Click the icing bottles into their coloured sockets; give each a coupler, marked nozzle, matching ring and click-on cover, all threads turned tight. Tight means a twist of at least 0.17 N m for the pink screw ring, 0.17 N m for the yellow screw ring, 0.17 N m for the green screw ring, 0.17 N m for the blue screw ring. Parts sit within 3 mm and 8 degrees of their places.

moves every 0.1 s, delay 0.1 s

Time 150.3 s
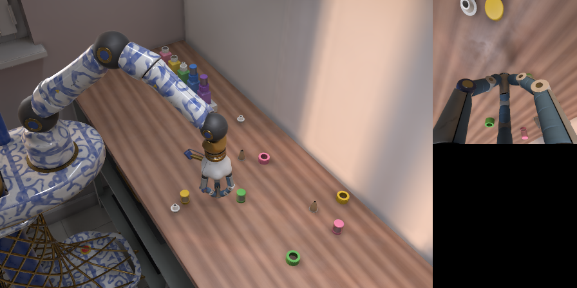C544 R505754471505600498583496555013t500485646i512507646m487507646e437653500

R488487553500493501500
R488487553501493501500
R488488552501493501500
R487487553500494500500
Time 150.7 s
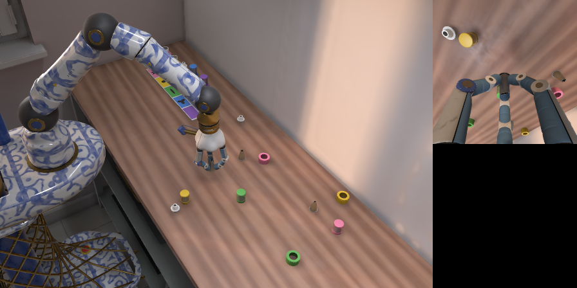C544 R500749493505600499577497563013t500485646i512507646m487507646e429646510

R488487554500494500500e483491522
R488487553500493501500
R488488552501493501500
R488487552501493500500
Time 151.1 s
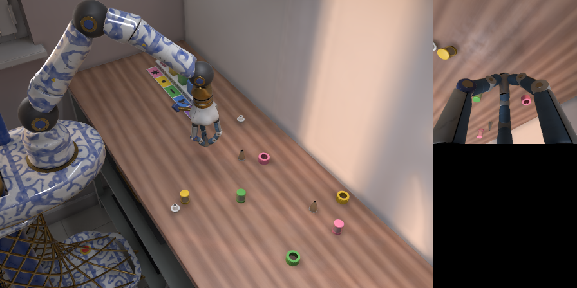C544 R496744516505600499571497570013t500485646i512507646m487507646e422642519

R487487553500493500500
R488488553500493500500
R488488552500493501500
R488487553501493501500
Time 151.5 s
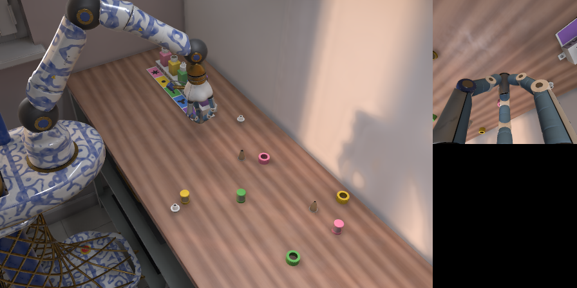C544 R491739538505600500564497577013t500485646i512507646m487507646e417640525

R487487554501493500500
R488488553500493500500
R488488552500493500500
R488488552501493500500
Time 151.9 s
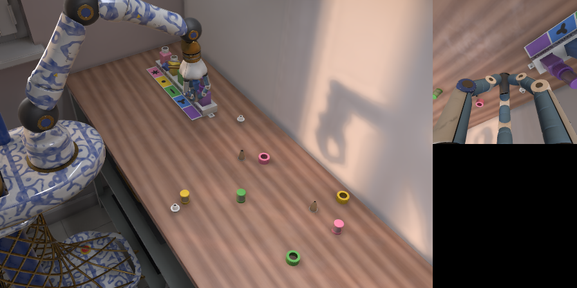C544 R487733561505600500555497583013t500485646i512507646m487507646e414641532

R488488552501493500500
R488487552500493500500
R488488553500493500500
R488489553501493500500
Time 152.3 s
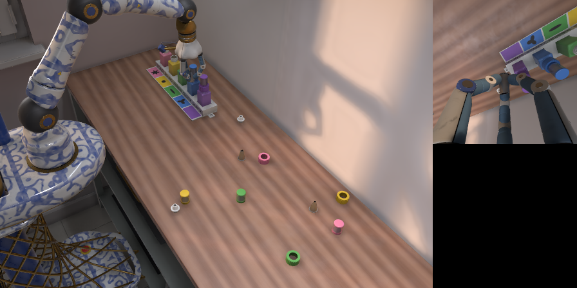C544 R482728583505600501547497588013t500485646i512507646m487507646e414644540

R488491552501493500500
R488493553501493500500
R488499554501493500500
R488506553501494500500
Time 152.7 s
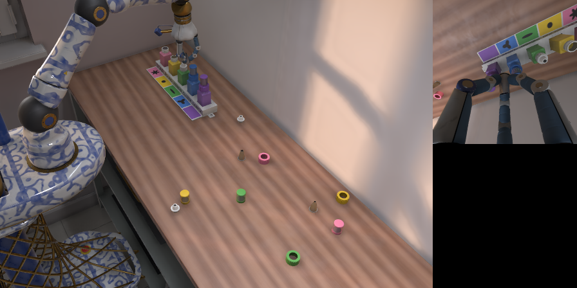C544 R478724606505600501537497593013t500485646i512507646m487507646e416652550

R489518547500493500500
R492530539500493500500
R495534526501494500500
R498531513501495500500
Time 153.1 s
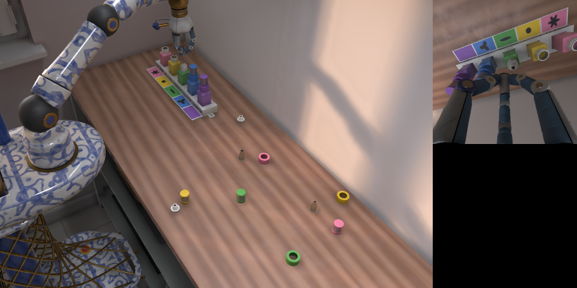C544 R474731626504600501528498596013t500485646i512507646m487507646e419669563

R499520504501496499500
R500508500
hold
R500499500
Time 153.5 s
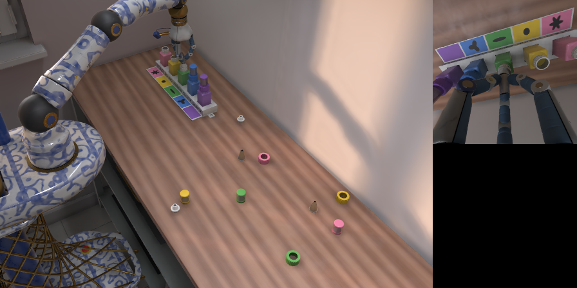C544 R473740629505600502523497597013t500485646i512507646m487507646e419672565

R500500500
R500504500
R501510500501499501500
R501514500
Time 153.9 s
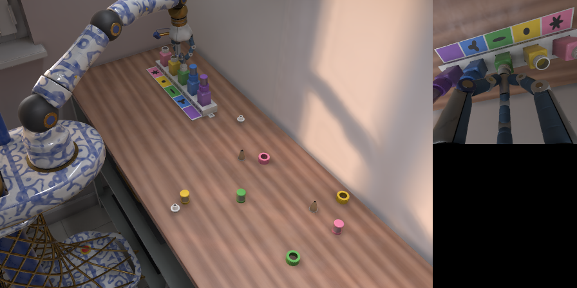C544 R473740629505600502523497597013t500485646i512507646m487507646e419672565

R501512500
R500507500
R500503500
hold
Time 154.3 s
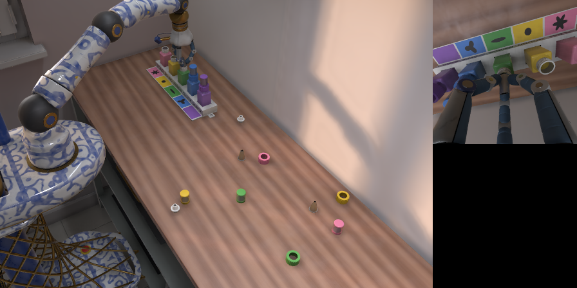C544 R474745629504600503522496597013t500485646i512507646m487507646e420673565

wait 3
R500501499
hold
hold
R500500500t500511494i486492492m514491491
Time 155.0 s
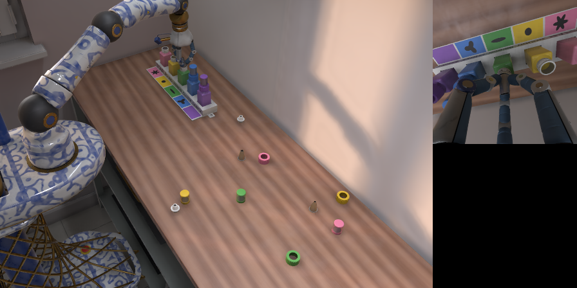C544 R474745629504600503522496597013t500485646i512507646m487507646e420673565

Rt500505498i494496497m507496497
Rt500499500i501500500m500500501
Ri501501500m499501500
Rt500498500i501501500m499501500
Ri501501499m498501499
Rt500496500i503502500m497502500
Rt500495500i506503500m495503500
Rt500496500m496502500
